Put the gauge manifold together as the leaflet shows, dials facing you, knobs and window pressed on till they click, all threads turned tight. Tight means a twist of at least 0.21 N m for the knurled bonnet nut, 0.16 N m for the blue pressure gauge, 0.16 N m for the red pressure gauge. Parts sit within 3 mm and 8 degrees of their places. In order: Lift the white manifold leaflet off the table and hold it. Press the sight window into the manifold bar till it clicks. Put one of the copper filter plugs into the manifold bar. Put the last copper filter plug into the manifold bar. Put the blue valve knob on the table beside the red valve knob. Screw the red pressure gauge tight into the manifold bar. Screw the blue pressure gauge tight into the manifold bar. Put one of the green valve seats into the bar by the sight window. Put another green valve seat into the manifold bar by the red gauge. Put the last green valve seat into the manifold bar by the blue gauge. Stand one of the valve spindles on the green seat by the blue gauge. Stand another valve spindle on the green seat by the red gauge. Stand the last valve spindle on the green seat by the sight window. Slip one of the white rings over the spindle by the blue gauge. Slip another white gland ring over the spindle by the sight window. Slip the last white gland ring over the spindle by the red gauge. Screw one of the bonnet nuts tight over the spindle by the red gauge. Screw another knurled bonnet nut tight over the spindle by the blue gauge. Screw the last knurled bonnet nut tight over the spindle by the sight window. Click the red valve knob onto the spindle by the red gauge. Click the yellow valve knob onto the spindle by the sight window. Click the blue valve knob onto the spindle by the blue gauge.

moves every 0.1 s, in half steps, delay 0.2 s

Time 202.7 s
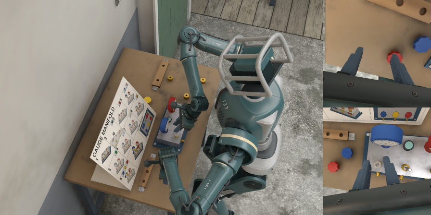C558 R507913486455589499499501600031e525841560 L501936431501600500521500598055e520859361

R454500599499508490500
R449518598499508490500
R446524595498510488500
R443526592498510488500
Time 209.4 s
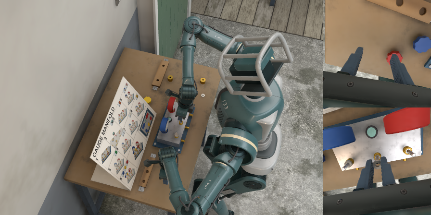C558 R515923501488599504529500596016e528847570 L501936431501600500521500598055e520859362

R497504499
R496508499
R497510499
R500510500
R500508500
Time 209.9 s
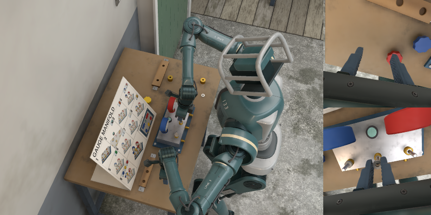C558 R514924501488599504529500596016e528848570 L501936431501600500521500598055e520859362

hold
hold
R500500500
R500496500
R500490500
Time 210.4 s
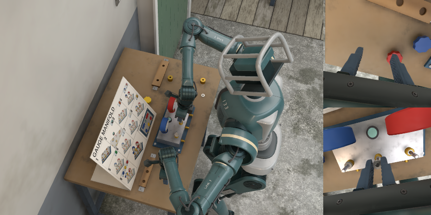C558 R514925501488599504529500596016e527848570 L501936431501600500521500598055e520859362

R500488500
R500492500
hold
hold
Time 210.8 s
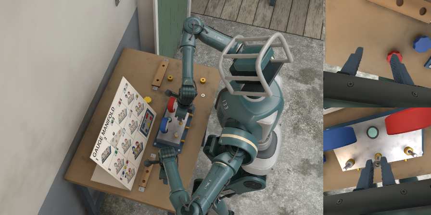C558 R514923501488599504529500596016e528847570 L501936431501600500521500598055e520859362

hold
R503506501
R503510501
R503512501
R500512500
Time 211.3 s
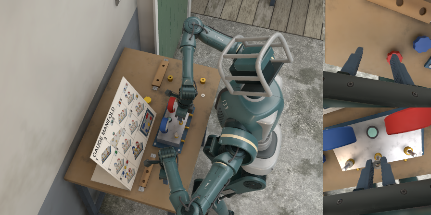C558 R515924501488599504529500596016e528848570 L501936431501600500521500598055e520859362

R500508500
hold
hold
R500524500
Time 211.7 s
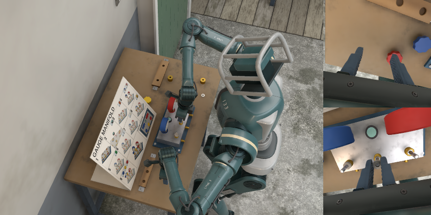C558 R515925501488599504529500596016e527849570 L501936431501600500521500598055e520859362

R500544500
R500538500
R500516500500500500510
R500504500
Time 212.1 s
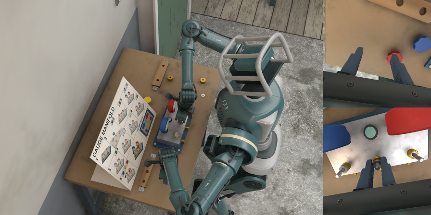C558 R515932501488599504529500596016e526852569 L501936431501600500521500598055e520859362

hold
hold
R500496500
R500478500
R501454502e509466507
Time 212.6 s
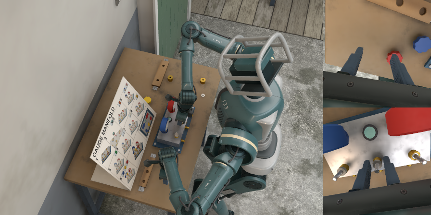C558 R515932501489599504529500596026e526853569 L501936431501600500521500598055e520859362

R508432512499500498500
R518424528499500496508
R534450554497500492500
R548486572499500490500
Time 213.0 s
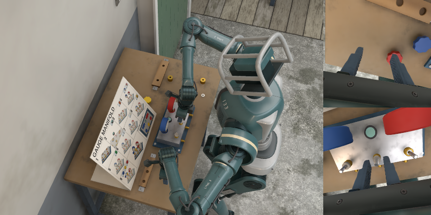C558 R516921503489599503529500596027e530845574 L501936431501600500521500598055e520859362

R553516579498500488500
R550532578496500489500
R550542576496500489500e567528572
R552546575498500488500e572528566
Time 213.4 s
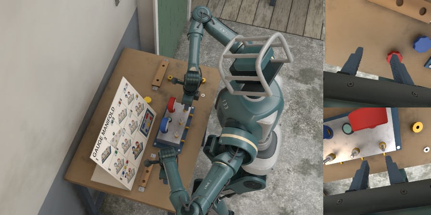C558 R526919517496600501529500596034e543847591 L501936431501600500521500598055e520859361

R551546573498500488500e576530560
R549546574498500488500e584532558
R549548574499500490500e587528550
R545550569497500491500
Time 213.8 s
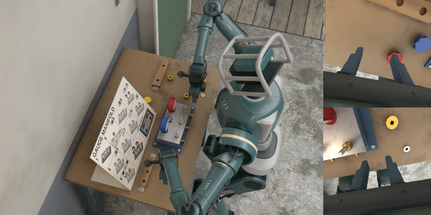C558 R536929534505600498529501596034e560854604 L501936431501600500521500598055e520859361

R534544550497500492500
R522538533
R510522516501500497500
hold
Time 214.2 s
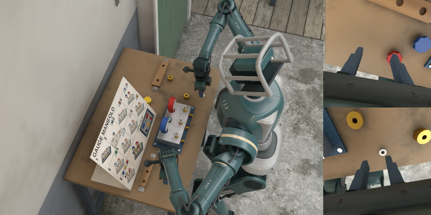C558 R545939547511599496529501596034e574859610 L501936431501600500521500598055e520859361

hold
hold
R500522500
R502542499
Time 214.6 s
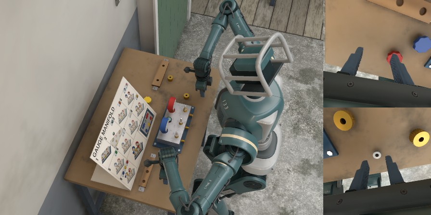C558 R546941548511599496529500596034e574860611 L501936431501600500521500598055e520859362

R502538499
R500520500
R500508500
hold
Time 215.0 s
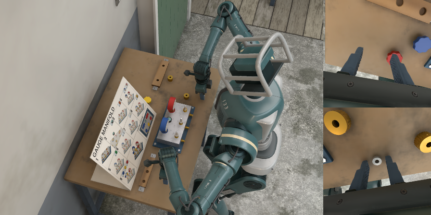C558 R546948548512599496529500596034e572863610 L501936431501600500521500598055e520859362

hold
hold
R500502500500500500466
hold
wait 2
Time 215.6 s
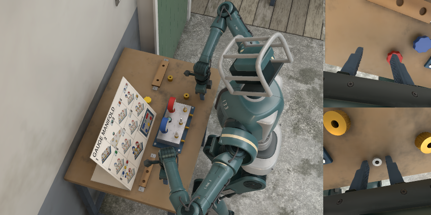C558 R546948548511599497529500596022e572863610 L501936431501600500521500598055e520859362

hold
hold
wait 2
R492484490
R483464481
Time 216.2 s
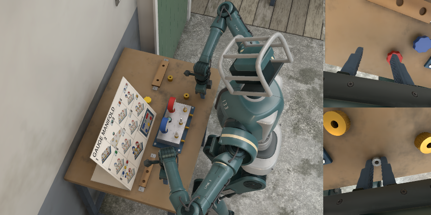C558 R546948548511599497529499596017e572863610 L501936431501600500521500598055e520859362

R470446464
R460440452e438462473
R455438444e431464467
R452438442e434464462
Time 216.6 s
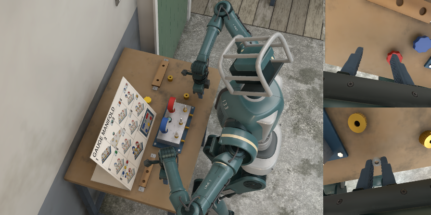C558 R540938541511599497529500596017e564858606 L501936431501600500521500598055e520859362

R452442441
R449444439
R449450437
R449460439
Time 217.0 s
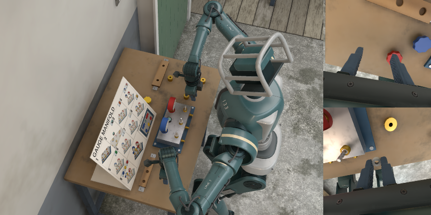C558 R530925528511599497529500596017e549851597 L501936431501600500521500598055e520859362

R465490455
R481520477
R494522494
hold
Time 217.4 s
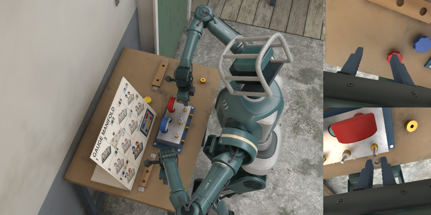C558 R522922518512599497529500596017e540850589 L501936431501600500521500598055e520859362

R500502500
hold
hold
hold
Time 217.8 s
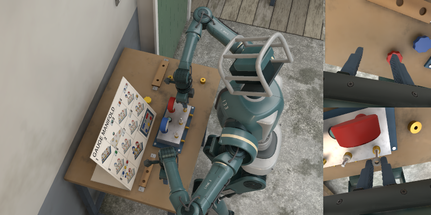C558 R522923518511599496529500596017e540850588 L501936431501600500521500598055e520859362

R503504501
R503508501
R503512501
R500512500e496500495
R500508500
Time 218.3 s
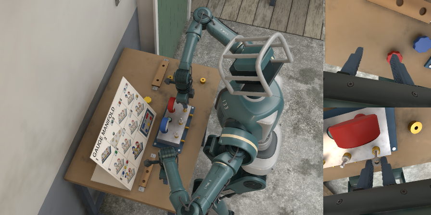C558 R522925518511599496529500596017e540851589 L501936431501600500521500598055e520859362

hold
hold
hold
R500524500
R500544500
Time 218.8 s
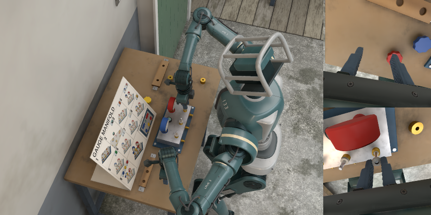C558 R522926518511599496529500596017e540851588 L501936431501600500521500598055e520859362

R500538500
R499516498500500500510
R500504500
hold
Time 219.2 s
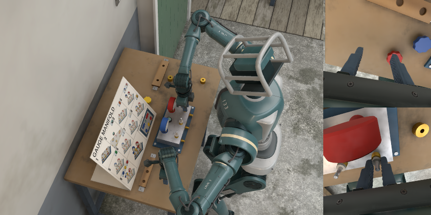C558 R522932518511599496529500596017e538855588 L501936431501600500521500598055e520859362

hold
R500496500
R500478500
R501456502
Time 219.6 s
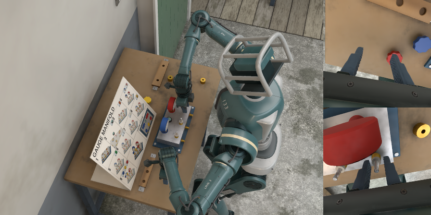C558 R522932518512599497529500596027e538855588 L501936431501600500521500598055e520859362

R506436513501498502500
R514432527501494502517
R525460553499492504500e558476545
R535498577499490504500e575498558
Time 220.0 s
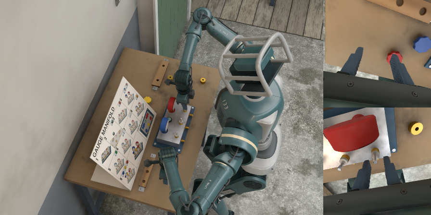C558 R523922520510599497528500596027e543849591 L501936431501600500521500598055e520859362

R539522588499488504500e587516563
R538532586502488506500
R539536582502488506500
R539536582502488506500
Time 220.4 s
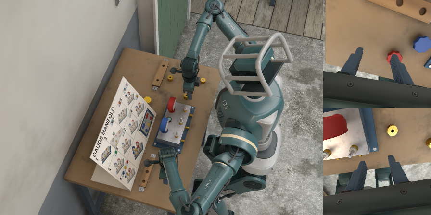C558 R530922536507600497520501598044e561851604 L501936431501600500521500598055e520860361

R538536584502488506500
R537536582502488506500
R536540580502488506500
R535542577501488504500
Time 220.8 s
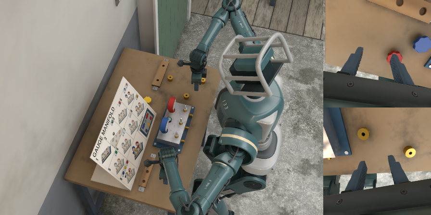C558 R539931556502600498510501599044e585858613 L501936431501600500521500598055e520859361

R527540558503492503500
R517534536503494503500
R508518516
R502506506
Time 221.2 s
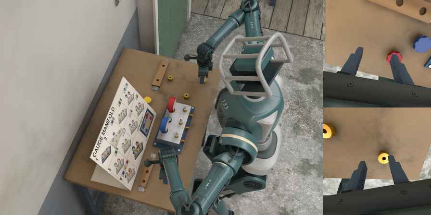C558 R545938568500600500504500600044e602863613 L501936431501600500521500598055e520859361

hold
hold
hold
R502520499
R504536501
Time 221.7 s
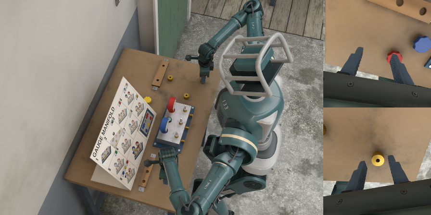C558 R546940570500600500503500600044e603863613 L501936431501600500521500598055e520859361

R504532501
R500516500
hold
hold
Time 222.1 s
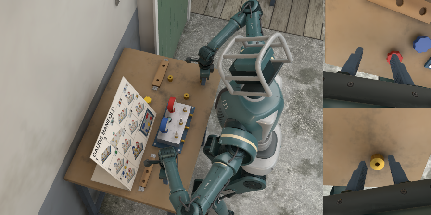C558 R546946570500600500503500600044e601864613 L501936431501600500521500598055e520859362

R501500502500500500460
R500500500500500500460
R500500500500500500462
hold
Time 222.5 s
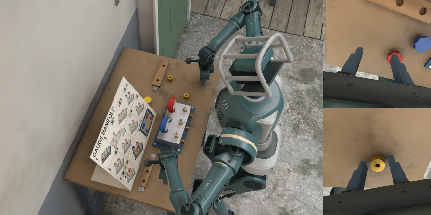C558 R546946570500600500503500600034e601864613 L501936431501600500521500598055e520859362

hold
hold
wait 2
R495484487500492500500
R486466471500480500500
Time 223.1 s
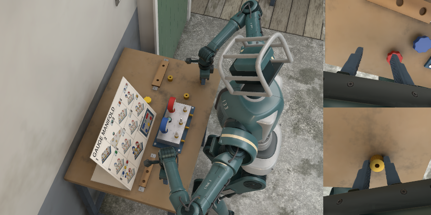C558 R546946570500600500503500600027e601864613 L501936431501600500521500598055e520859361

R473454448500466500500
R465450430499454498500
R461452418500448500500
R460454416500446500500
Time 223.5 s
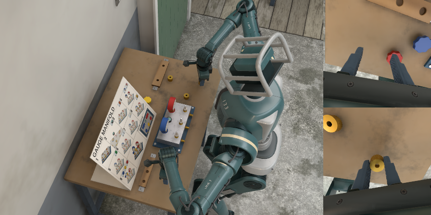C558 R541937560500600500480500598027e589861613 L501936431501600500521500598055e520859362

R460456416500448500500
R458456417498448501500e392464457
R458456417498448501500
R458458415498448501500
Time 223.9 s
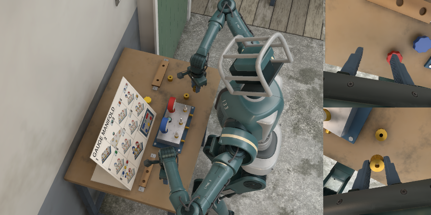C558 R532927542500600500444500583027e565855607 L501936431501600500521500598055e520859362

R458462415500446500500
R459470419500448500500
R470492438498462501500
R482512462498478501500
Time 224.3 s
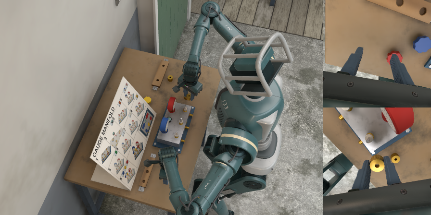C558 R523919523500600500416500555027e545850593 L501936431501600500521500598055e520859362

R492514484498490501500e483504483
Re495498493
hold
hold
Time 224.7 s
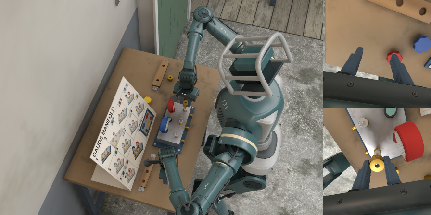C558 R521921518500600500411500545027e540850589 L501936431501600500521500598055e520859362

R501504502
R501508504
R501512502
R500514500
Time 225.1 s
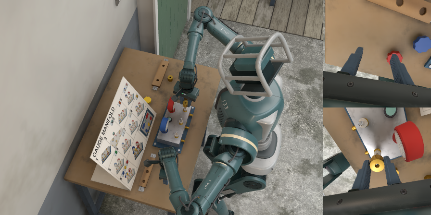C558 R521922519500600499411500545027e541851589 L501936431501600500521500598055e520859362

R500520500
R500526500
R500522500
R500512500
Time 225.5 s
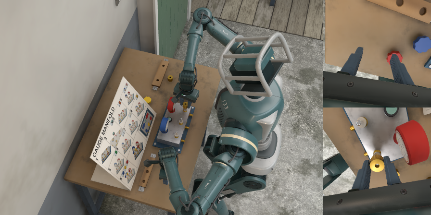C558 R521926519500600499411500545027e540853589 L501936431501600500521500598055e520859362

hold
R500502500
hold
hold
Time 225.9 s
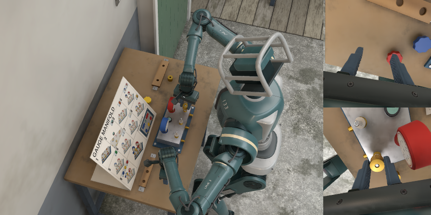C558 R521928519500600499411500545027e540854589 L501936431501600500521500598055e520859362

R500510500
R500522500
R500522500
R500512500
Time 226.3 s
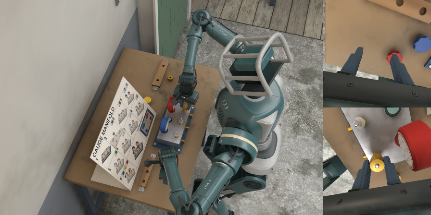C558 R521931519500600500411500545027e539856589 L501936431501600500521500598055e520859362

R500506500
R501502502502508499500
R501502502502546499500
R501502502502586499500e501504502
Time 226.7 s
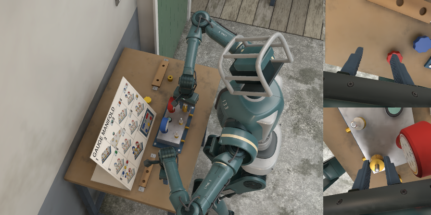C558 R521932518500600500412500547027e539857588 L501936431501600500521500598055e520859362

R501502502500608500500
R501502502500612500500
R501502502500612500500e500504500
R501502502499612498500
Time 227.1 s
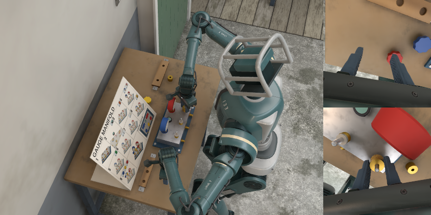C558 R521932519499600500464500593027e539858589 L501936431501600500521500598055e520860361

R501502502501612497500
R501502502501612497500
R501502502500612500500e500502500
R501502502500612500500 Le500500500
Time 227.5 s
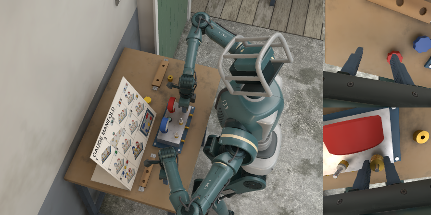C558 R521932519500600500544500590027e539860589 L501936431501600500521500598055e520859362

R501502502500612500500
R501502502502610499500
R501502502501612497500e500506500
R501502502499612498500
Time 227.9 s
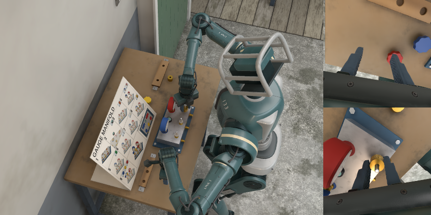C558 R521932519500600500598500519027e539861589 L501936431501600500521500598055e520859361

R501502502500612500500
R501502502502610499500
R501502502501612497500e500508500
R501502502501612497500
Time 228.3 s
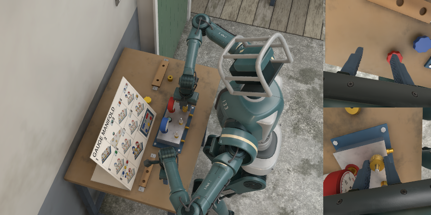C558 R521932519500600500586500450027e540863590 L501936431501600500521500598055e520860361

R501502502499612498500
R501502502500612500500
R500502500502612499500e498504501
R500502500501612497500 Le500502500
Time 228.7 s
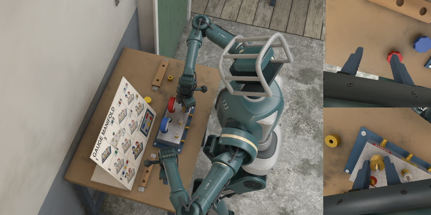C558 R521932519500600500521500402027e540865590 L501936431501600500521500598055e520860361

R500502500499612498500
R500502500500612500500
R500502500502610499500
R500502500500612500500
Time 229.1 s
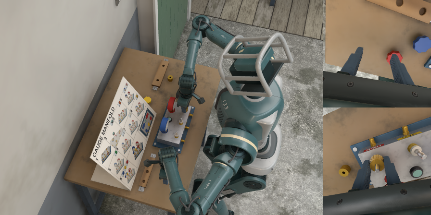C558 R521932519500600500443500418027e540866590 L501936431501600500521500598055e520860361

R500502500500612500500
R500502500499604498500
R500502500499566498500
hold
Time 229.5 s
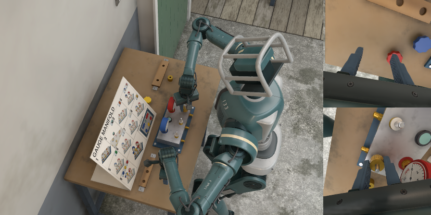C558 R521932519500600500401500484027e541870590 L501936431501600500521500598055e520860361

hold
hold
R500502500500500500510
R500502500500500500509
hold
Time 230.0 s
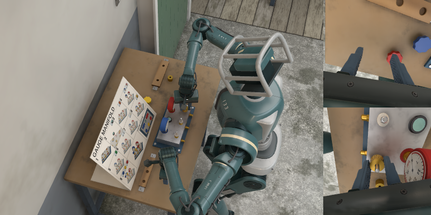C558 R521932519500600500400500495027e541870591 L501936431501600500521500598055e520860361

hold
R500498500500474500500
R500500500500430500500e497488499
R500500500500400500500
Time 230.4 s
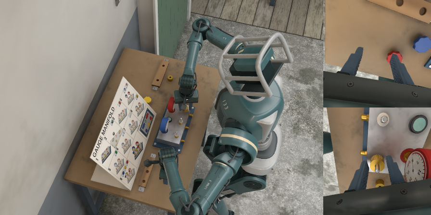C558 R521933519500600500401500488036e541870591 L501936431501600500521500598055e520860361

R500500500500390500500
R500500500500388500500
R500500500500388500500e498486501
R500500500500388500500 Le499500503
